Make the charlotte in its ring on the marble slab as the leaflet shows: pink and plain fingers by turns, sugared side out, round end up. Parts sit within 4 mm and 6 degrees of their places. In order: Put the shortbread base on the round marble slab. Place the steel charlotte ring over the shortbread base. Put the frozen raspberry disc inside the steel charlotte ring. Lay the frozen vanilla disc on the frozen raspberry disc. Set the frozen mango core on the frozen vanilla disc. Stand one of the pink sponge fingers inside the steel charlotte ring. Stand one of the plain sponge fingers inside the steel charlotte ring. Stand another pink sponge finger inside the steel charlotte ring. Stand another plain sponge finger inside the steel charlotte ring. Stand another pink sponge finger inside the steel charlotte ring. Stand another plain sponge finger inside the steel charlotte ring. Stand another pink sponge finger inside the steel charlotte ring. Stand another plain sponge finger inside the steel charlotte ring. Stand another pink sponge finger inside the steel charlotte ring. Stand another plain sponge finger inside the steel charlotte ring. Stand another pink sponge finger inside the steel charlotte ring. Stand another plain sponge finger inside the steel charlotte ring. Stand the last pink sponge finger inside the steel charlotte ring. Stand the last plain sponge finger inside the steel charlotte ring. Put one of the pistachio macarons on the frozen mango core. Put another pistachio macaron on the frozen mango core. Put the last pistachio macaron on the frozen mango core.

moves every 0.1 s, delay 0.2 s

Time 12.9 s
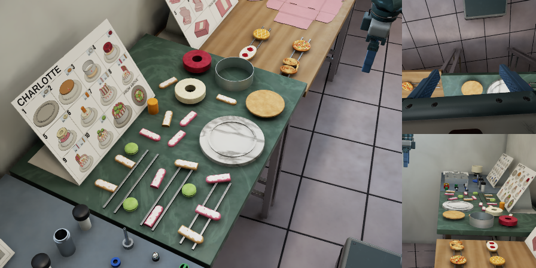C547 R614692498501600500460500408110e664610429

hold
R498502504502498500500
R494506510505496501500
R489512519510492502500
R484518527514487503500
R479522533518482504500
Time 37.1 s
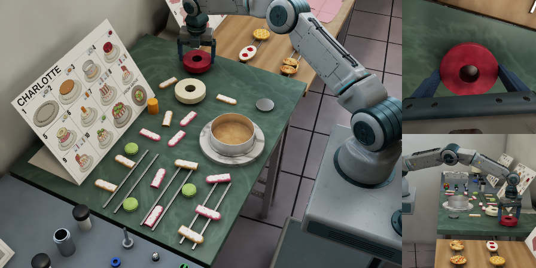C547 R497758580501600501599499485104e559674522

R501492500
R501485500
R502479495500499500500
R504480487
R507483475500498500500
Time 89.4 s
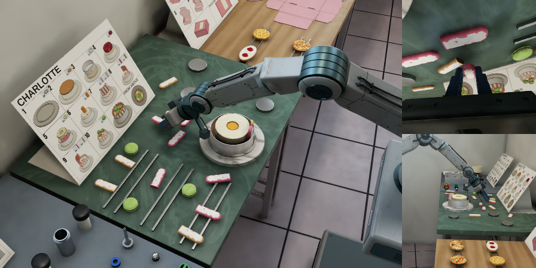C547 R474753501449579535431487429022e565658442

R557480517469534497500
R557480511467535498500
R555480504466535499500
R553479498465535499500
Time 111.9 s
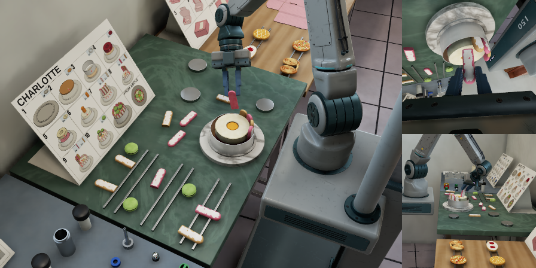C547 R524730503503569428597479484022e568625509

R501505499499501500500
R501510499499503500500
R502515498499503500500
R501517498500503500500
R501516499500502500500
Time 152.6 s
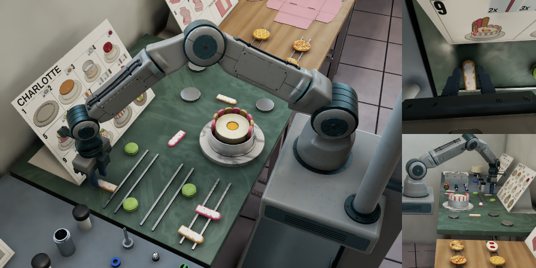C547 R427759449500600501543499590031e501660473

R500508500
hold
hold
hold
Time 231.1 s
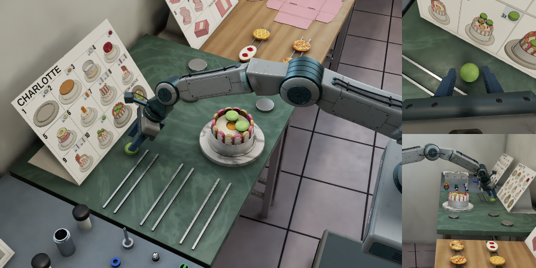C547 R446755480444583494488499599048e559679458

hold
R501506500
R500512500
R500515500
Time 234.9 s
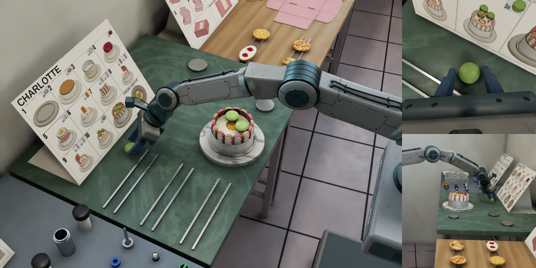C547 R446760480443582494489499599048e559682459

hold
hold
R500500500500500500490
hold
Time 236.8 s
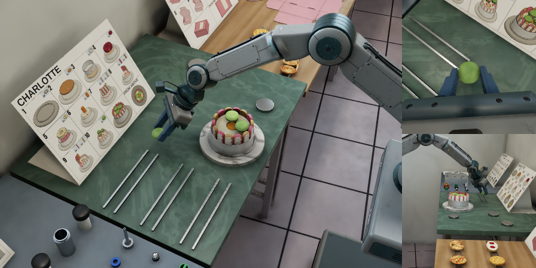C547 R471746481444582486473499596039e576652469

R568479505499488500500
R564485505499488500500
R556491504500489499500
R541501503500492499500
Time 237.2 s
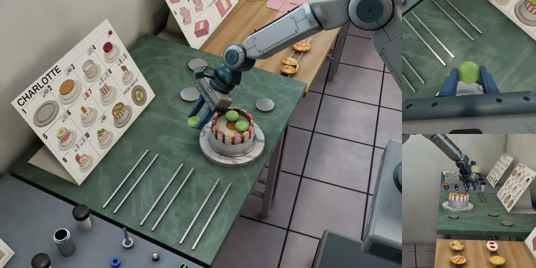C547 R498736483448582476457499590039e598637478

R526508502499495499500
R512508501
hold
hold
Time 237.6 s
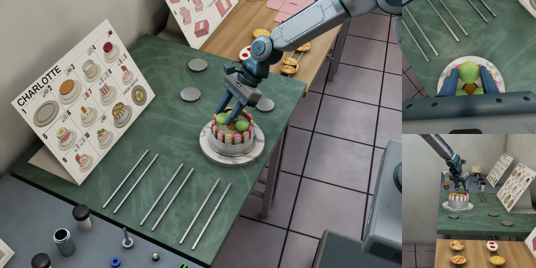C547 R516735483451582471447499585039e610632481

hold
R500504501
R500508500500500501500
R500513500
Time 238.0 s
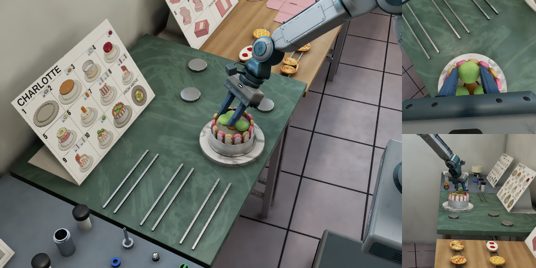C547 R517736483452582470447500585039e610632482

R500515500
R500514500
R500510500
R501506500
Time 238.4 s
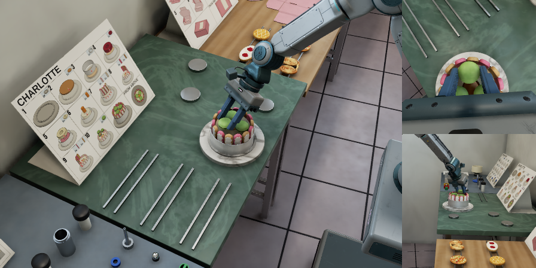C547 R517741483451582470446499584039e609634485

hold
R500500500
hold
hold
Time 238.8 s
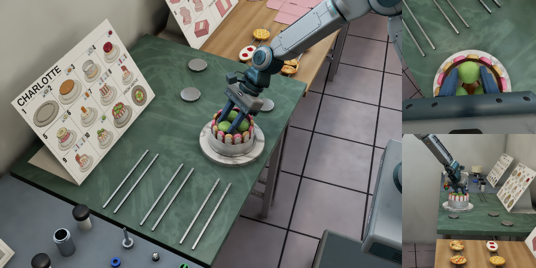C547 R517744483451582470447499584039e609636486

hold
R500500500500500500504
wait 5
R500493500
R500487500
R501480500
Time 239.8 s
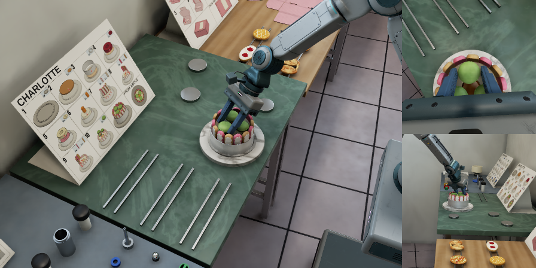C547 R517744483451582470447499584043e609636486

R503477499500500500537
R509473496
R518471492
R527467489
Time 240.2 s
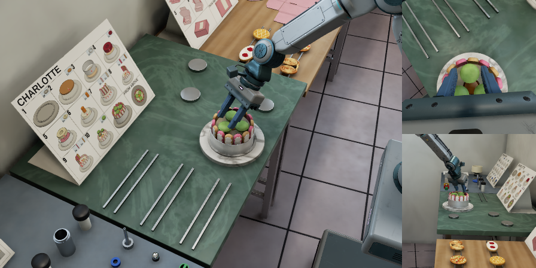C547 R517737483451582470447499585044e611632482

R532463487e534473473
R533465487
R530470488
R523480491
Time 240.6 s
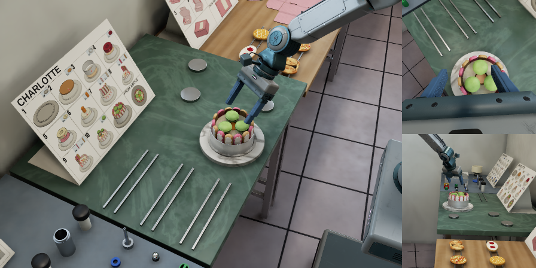C547 R527723479451582470447499585080e621622473

R516487493
R509494497
hold
hold
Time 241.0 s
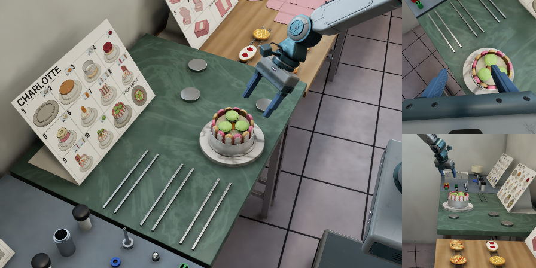C547 R537714475451582470447499585080e631615462

hold
hold
hold
hold
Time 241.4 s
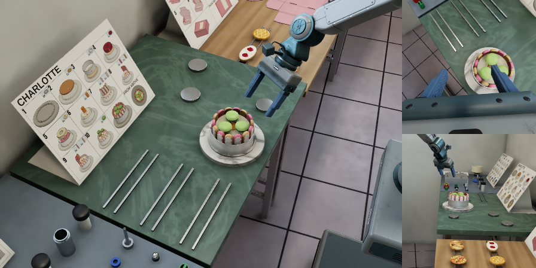C547 R538713475451582470447499585080e631615461

hold
hold
hold
hold
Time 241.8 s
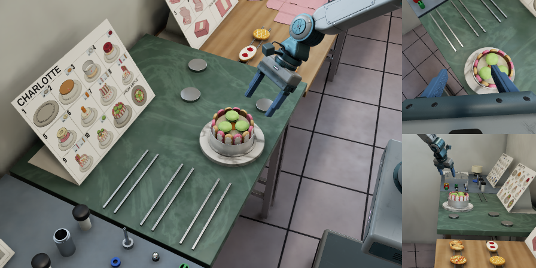C547 R538713475451582470447499585080e631615461

hold
hold
hold
hold
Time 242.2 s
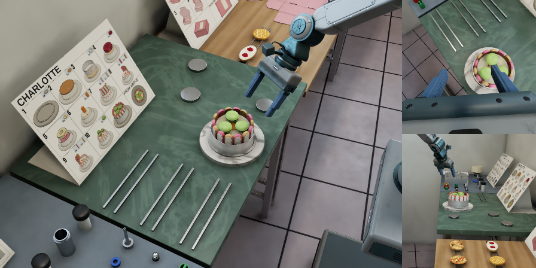C547 R538713475451582470447499585080e631615461

done
